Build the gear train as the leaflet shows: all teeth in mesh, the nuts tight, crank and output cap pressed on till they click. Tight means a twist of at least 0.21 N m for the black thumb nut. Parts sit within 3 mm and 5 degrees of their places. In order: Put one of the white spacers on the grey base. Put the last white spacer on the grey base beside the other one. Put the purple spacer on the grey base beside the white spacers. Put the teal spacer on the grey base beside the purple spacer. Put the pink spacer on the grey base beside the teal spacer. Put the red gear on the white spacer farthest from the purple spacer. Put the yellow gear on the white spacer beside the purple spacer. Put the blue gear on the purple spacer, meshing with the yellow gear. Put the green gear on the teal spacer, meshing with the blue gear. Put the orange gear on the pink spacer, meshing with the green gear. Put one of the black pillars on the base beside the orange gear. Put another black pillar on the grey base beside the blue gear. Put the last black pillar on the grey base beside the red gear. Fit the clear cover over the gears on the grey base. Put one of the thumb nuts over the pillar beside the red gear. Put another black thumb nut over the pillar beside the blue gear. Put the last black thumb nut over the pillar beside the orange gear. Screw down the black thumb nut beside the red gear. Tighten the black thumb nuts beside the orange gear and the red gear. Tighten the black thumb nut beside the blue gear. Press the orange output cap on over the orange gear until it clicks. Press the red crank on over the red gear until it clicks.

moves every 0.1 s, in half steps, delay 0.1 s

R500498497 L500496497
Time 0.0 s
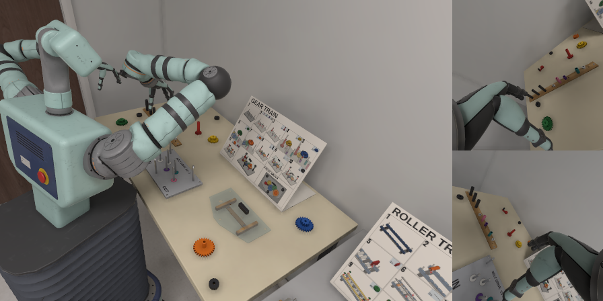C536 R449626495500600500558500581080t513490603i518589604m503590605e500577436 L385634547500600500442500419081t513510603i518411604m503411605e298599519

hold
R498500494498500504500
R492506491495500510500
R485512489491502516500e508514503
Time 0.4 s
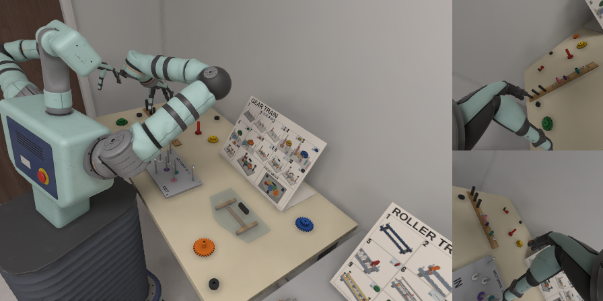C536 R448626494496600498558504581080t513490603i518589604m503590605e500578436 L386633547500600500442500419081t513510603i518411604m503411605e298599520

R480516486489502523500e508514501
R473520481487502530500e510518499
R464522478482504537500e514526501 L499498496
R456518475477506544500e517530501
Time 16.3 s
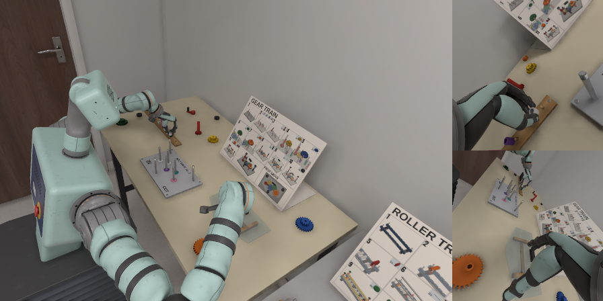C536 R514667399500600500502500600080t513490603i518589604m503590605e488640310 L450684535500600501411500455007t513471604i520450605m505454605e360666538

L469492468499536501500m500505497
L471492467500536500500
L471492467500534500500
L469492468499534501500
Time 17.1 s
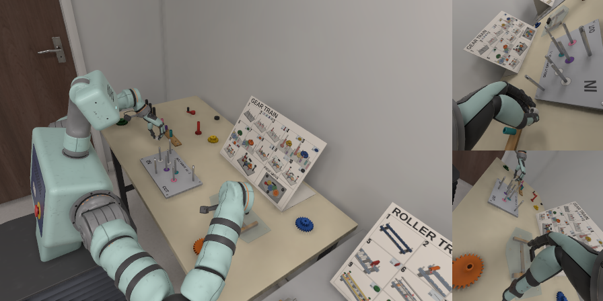C536 R514667399500600500502500600080t513490603i518589604m503590605e488640310 L436681520500600500401500512007t513471605i520450606m505454605e348670534

L469494468499534501500e493506495
L471492467500534500500
L471492467500536500500
L471492467499536501500t499489496i499507497m500505498
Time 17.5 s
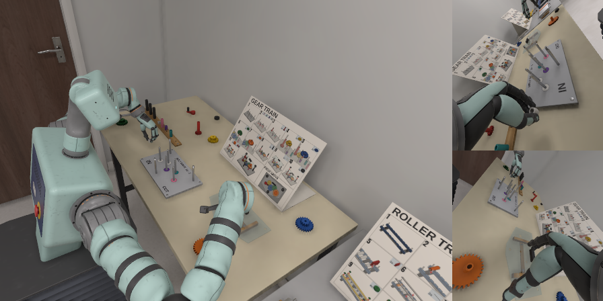C536 R514667399500600500502500600080t513490603i518589604m503590605e488640310 L430680513501600501408500539007t513471605i520450606m505454605e346671532

L471492470499536501500
L473492470500536503500
L478492472500534503500e510498505
L484492476500534500500
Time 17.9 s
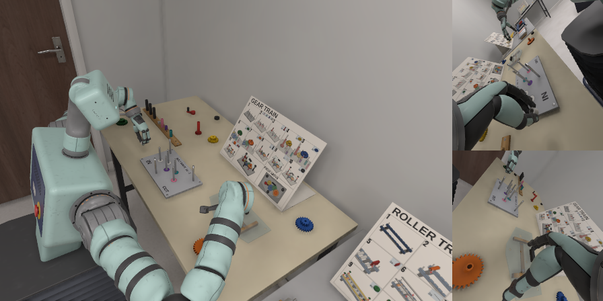C536 R514667399500600500502500600080t513490603i518589604m503590605e488640310 L424678506500600501422500563007t512471604i520451605m505453606e345670533

L487492479500536500500
L491492481499536501500t500490497i499505499m500504498
L501488480499536501500t500492498i499504499m500503499
L528478478500534500500e568482523
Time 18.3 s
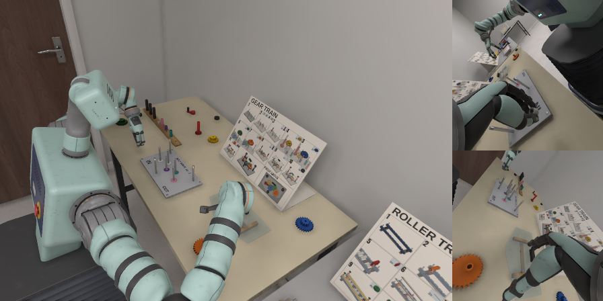C536 R514667399500600500502500600080t513490603i518589604m503590605e488640310 L422677501500600500442500582007t512471604i520450605m505453606e350667535

L558472478500534500500t500492497i499505498m500504498e602480527
L579470486500532500500t500490497i499506498e621482521
L585472494499528499500t500489496m500505497
L565486498499520499500t500488496
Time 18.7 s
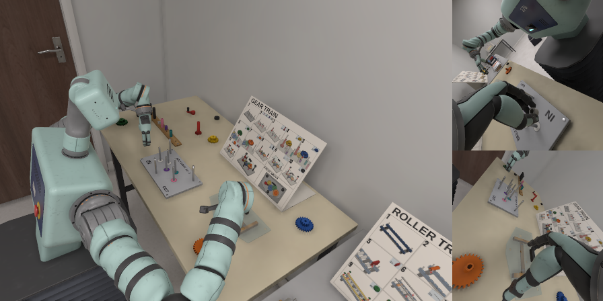C536 R514667399500600500502500600080t513490603i518589604m503590605e488640310 L436672498499600500465499594007t512471604i520450605m505453606e374663540

L537502499500512497500
L514508501t501489496
L503508500i498506498
L500506500
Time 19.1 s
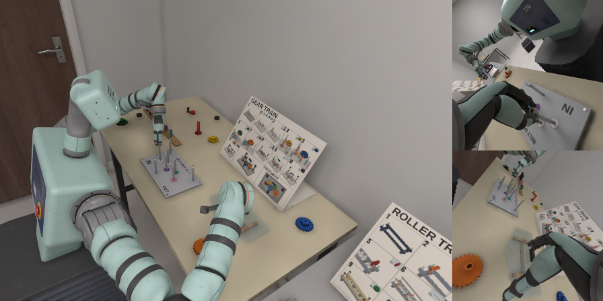C536 R514667399500600500502500600080t513490603i518589604m503590605e488640310 L444672498500600500473500596007t512471604i520450605m505453605e380663540

hold
L497500500
hold
hold
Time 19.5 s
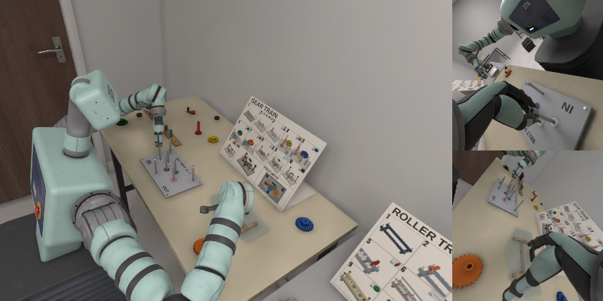C536 R514667399500600500502500600080t513490603i518589604m503590605e488640310 L444673498500600500473500596007t512471604i519450605m505453605e380665539

hold
L500498500499500499500
L501500501497500497500
L501500501497500497500
L499500501
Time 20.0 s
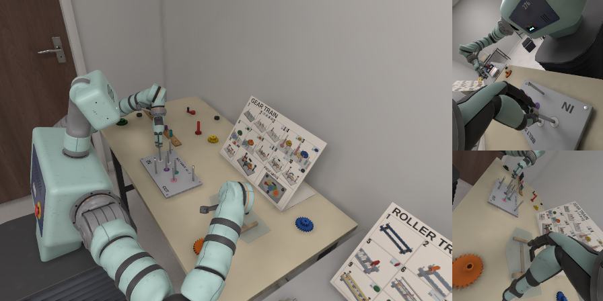C536 R514667399500600500502500600080t513490603i518589604m503590605e488640310 L445674498501600499473501596007t512471604i519450605m505453605e380666539

L499502501499500499500
hold
L499502499
L499506499
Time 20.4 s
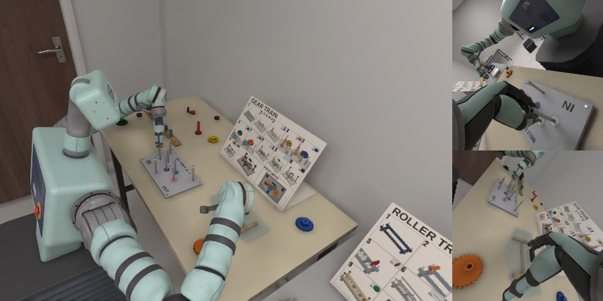C536 R514667399500600500502500600080t513490603i518589604m503590605e488640310 L445675498502600498473503596007t512471604i519450605m505453605e380667539

L497508500
L497510500
L497516500
L497524500
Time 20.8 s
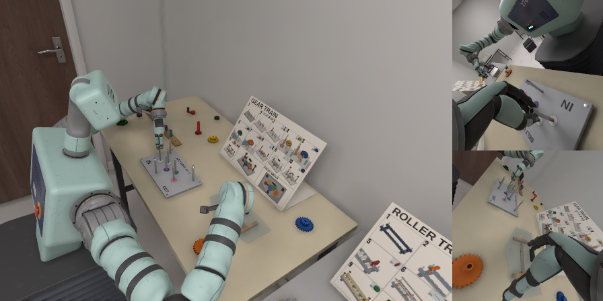C536 R514667399500600500502500600080t513490603i518589604m503590605e488640310 L445677498502600498473502596007t512471604i519450605m505453605e379669538

L497536500
L497548500e493542483
L497548500e494544481
L497540500t501492498i499506498m500504499
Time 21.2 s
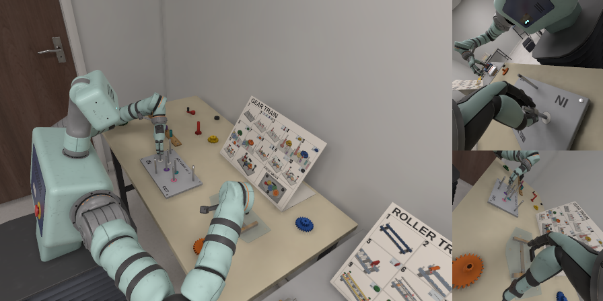C536 R514667399500600500502500600080t513490603i518589604m503590605e488640310 L445687498502600498473503596007t512471604i519450605m505453605e377677535

L497528500t500497499i500502499m500501499
L497516500t500501500i500499500m500499500
L497506500t500501500i500498500
L497500500t500502500i500498500m500498500
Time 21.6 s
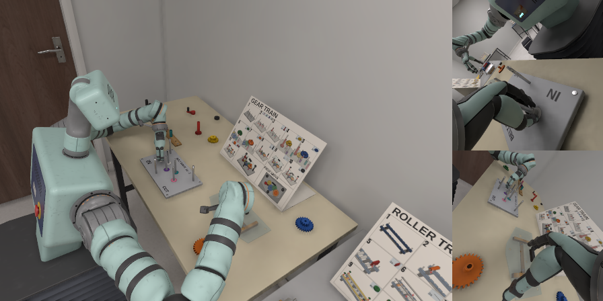C536 R514667399500600500502500600080t513490603i518589604m503590605e488640310 L445693498502600498473503596009t512472604i520449605m506452606e376680533

Lt500502500i500498500m500498500
Lt500505500i500495500m500493500
Lt501504500i500497500m500492499
Lm500494500
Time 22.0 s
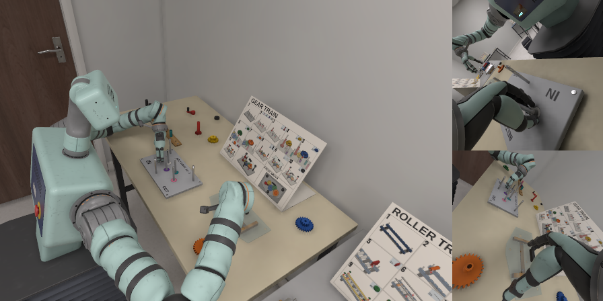C536 R514667399500600500502500600080t513490603i518589604m503590605e488640310 L445693498502600498473502596017t512476604i520445605m505447606e376680533

Li500499500m500498500
hold
L499494499
L499482499
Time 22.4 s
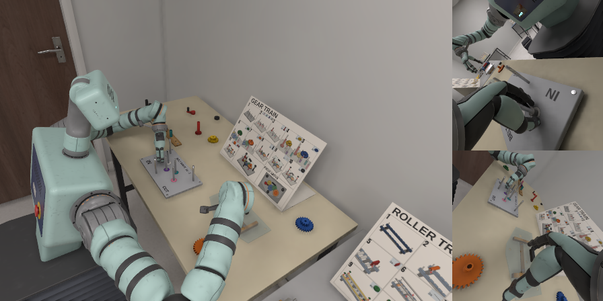C536 R514667399500600500502500600080t513490603i518589604m503590605e488640310 L445693498502600498473502596022t513478604i520444605m505443605e376680534

L497464500
L497436500
L498416504t500503500i500497500m500497500e520444522
L496418514500494500500e510446518
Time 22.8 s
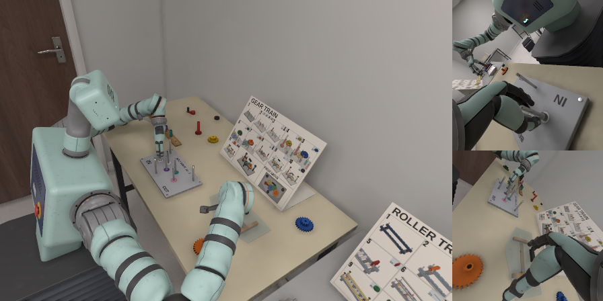C536 R514667399500600500502500600080t513490603i518589604m503590605e488640310 L445680498502600498473502596022t513478604i520443605m505443605e378671538

L494432527500486500500t500503500e495452515
L491458532500476500500e478470511
L489482536499468501500e467490505
L490494543499464501500
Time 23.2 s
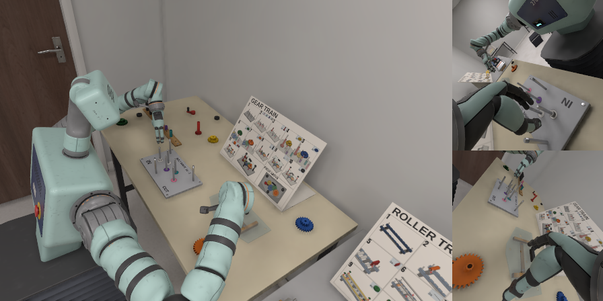C536 R514667399500600500502500600080t513490603i518589604m503590605e488640310 L443670505502600498456502590027t512481604i520441605m506441605e373663540

L490500546501462501500
L489502547501464501500
L487502549501464501500
L488502550501464501500
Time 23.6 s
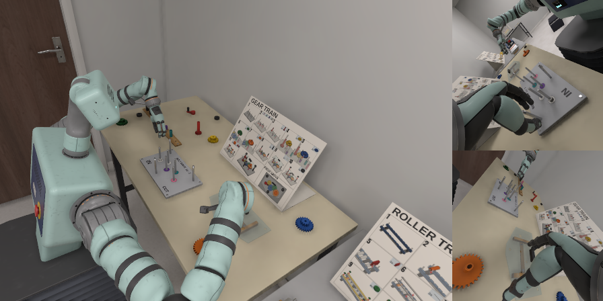C536 R514667399500600500502500600080t513490603i518589604m503590605e488640310 L441671516501600499432502574028t512481604i520441605m506441605e363662539

L490500549501464501500e472502495
L489500547501464501500
L489500547501464501500
L489500547501464501500
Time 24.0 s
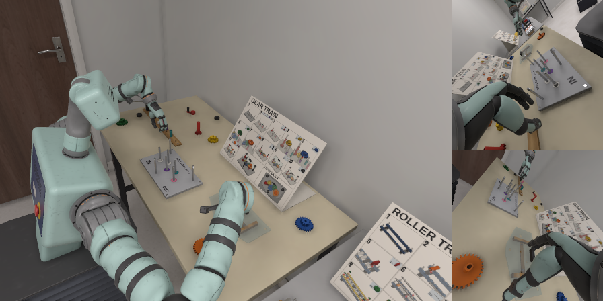C536 R514667399500600500502500600080t513490603i518589604m503590605e488640310 L439672527500600499414501552028t512481604i520441605m506441605e356662538

L490500549501464501500
L487502557501466501500
L484502570500468500500e485506495
L482502585501474499500e495510497
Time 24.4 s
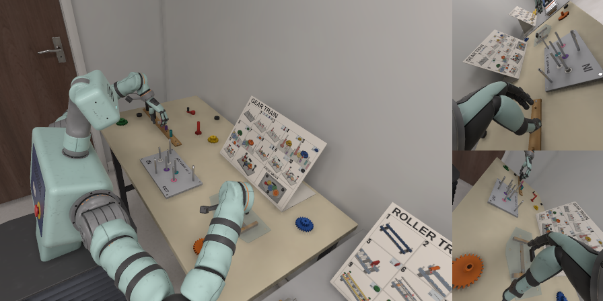C536 R514667399500600500502500600080t513490603i518589604m503590605e488640310 L437672539500600499405500530028t512481604i520441605m506441605e352661537

L480504598503478500500e501504499
L478504602501480501500e507500502
L480506601503482500500e514500504
L482520594503482500500e518510503
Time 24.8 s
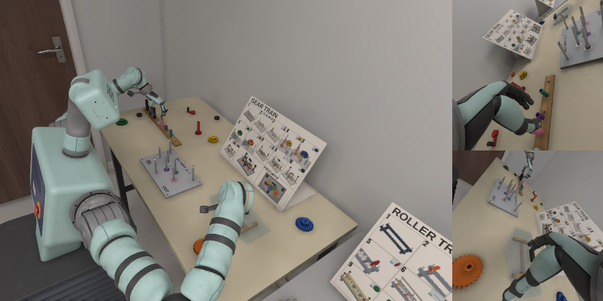C536 R514667399500600500502500600080t513490603i518589604m503590605e488640310 L432674564500600499401500512028t513481604i520441605m506441605e352662537

L482536583503482500500e518520500
L488546553e516528497
L494546521e510530494
L497534505
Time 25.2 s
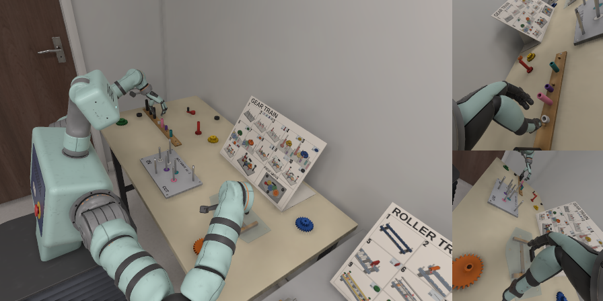C536 R514667400500600500502500600080t513490603i518589604m503590605e488640310 L429684576500600499400500504028t513481604i520441605m506441605e354667536

L497518500
L500506497
L500500497
L499498499
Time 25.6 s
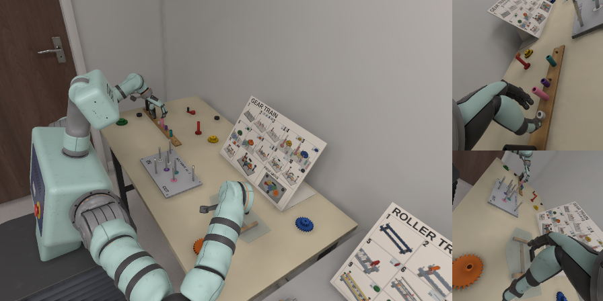C536 R514667399500600500502500600080t513490603i518589604m503590605e488640310 L429687576500600500400500504028t513481604i520441605m506441605e354669536

hold
hold
L499504499500498500500
L500514497t500498500i500503500m500503500
L499520496t500495500i500505500m500505500
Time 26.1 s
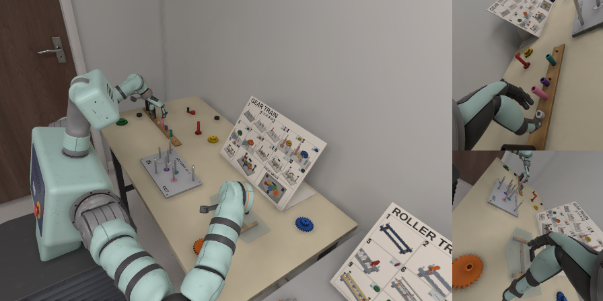C536 R514667399500600500502500600080t513490603i518589604m503590605e488640310 L429689576500600500400500503027t513481604i520441605m505441605e354670535

L497522497m500505500
L499518499t500496500i500505500m500505500
L499512499t500497500i500505500m500505500
Lt500497500i500505500m500505500
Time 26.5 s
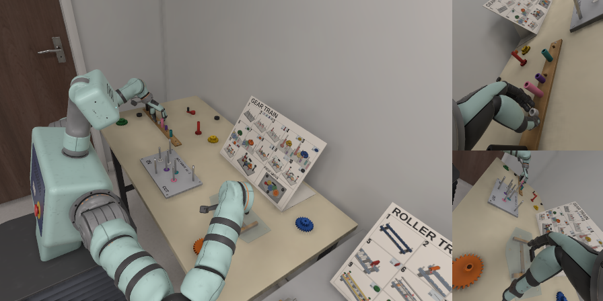C536 R514667399500600500502500600080t513490603i518589604m503590605e488640310 L429693576500600500400500503017t513476604i520446605m505446605e354672534

Lt500497500i500505500m500506500
L499498499t500496500i500505500
Lt500499500i500502500m500501500
Lt500496499i500502499m500502499
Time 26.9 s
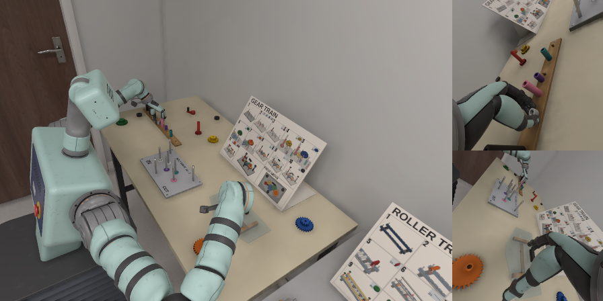C536 R514667399500600500502500600080t513490603i518589604m503590605e488640310 L429694576500600500400500503010t513474605i520452606m506451606e354673534

Lt501491497i499503498m500504497
L499488499t501488496i499505498m499505497
L499474499
L500450494t501489497i499507498m499505498
L504424489
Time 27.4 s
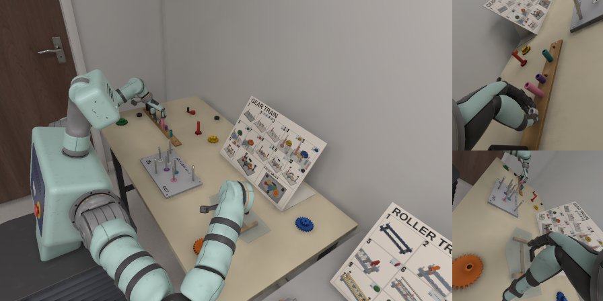C536 R514667399500600500502500600080t513490603i518589604m503590605e488640310 L429690576500600500400500503008t513472604i520451605m505452605e354669535

L516420473500498500500e510460515
L533432447e512472511
L547454426500496500500
L553474415
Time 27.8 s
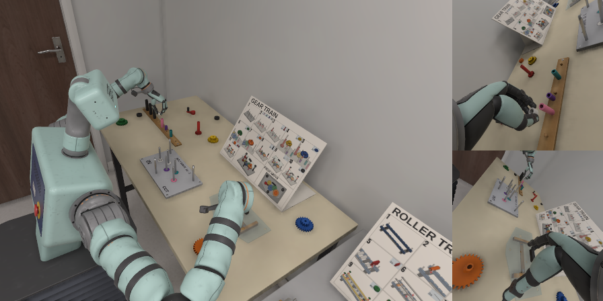C536 R514667399500600500502500600080t513490603i518589604m503590605e488640310 L435675568499600500400499502007t513472604i520452605m505453605e355661538

L552486408499496499500
L547490405499496499500e522500504
L539490402499496499500e525502504
L533490399
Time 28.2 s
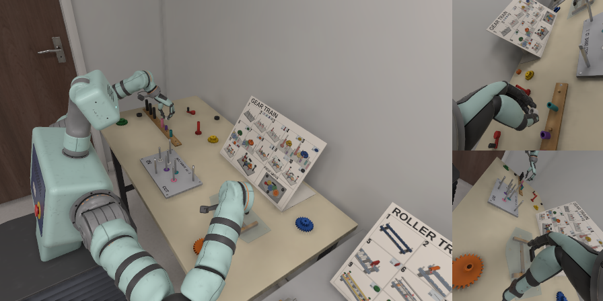C536 R514667399500600500502500600080t513490603i518589604m503590605e488640310 L445673550499600501400499498007t513472604i520452605m505453605e358660539

L526490397497498497500
L516490395497496497500
L509490393e534490505
L508490391499498499500e545492506
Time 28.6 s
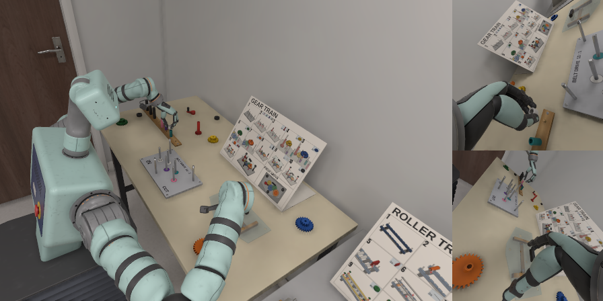C536 R514667399500600500502500600080t513490603i518589604m503590605e488640310 L452671525500600500400500495007t513472604i520452605m505453605e364656541

L507492393e551486506
L506492396497498500500e562484504
L504496408497498500500e562490501
L501506432e548500497
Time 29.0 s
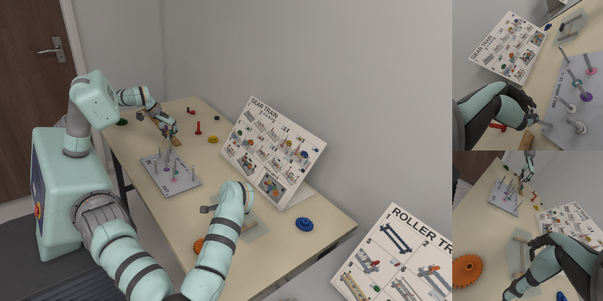C536 R514667399500600500502500600080t513490603i518589604m503590605e488640310 L454670502500600500400500493007t513472604i520452605m505453605e377652542

L501512459e531508496
L498510483e511512498
L496508496500500500500e504512499
L497504500
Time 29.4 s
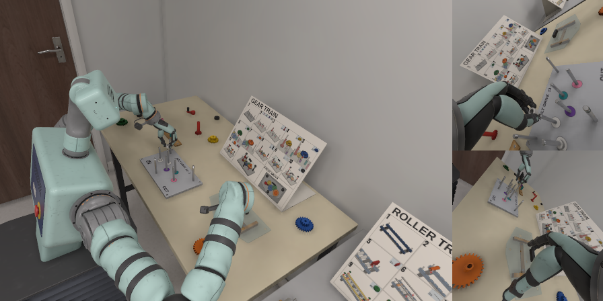C536 R514667399500600500502500600080t513490603i518589604m503590605e488640310 L454672494500600500400500493007t513472604i520452605m505453605e380653542

Lt500489497i498508497m501504499
hold
hold
hold
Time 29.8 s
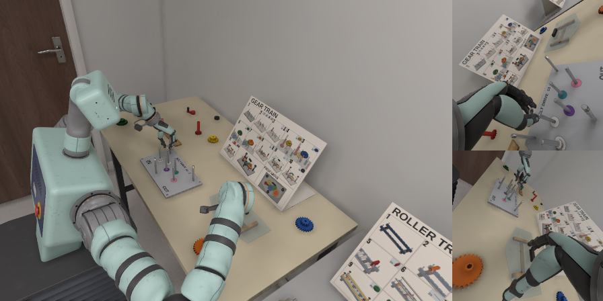C536 R514667399500600500502500600080t513490603i518589604m503590605e488640310 L454673494500600500400500493007t512472604i520452605m506452606e380654542

L499500501497500497500
L496504501495500497500
L496508501t502489496i498507497
L497508500499500499500
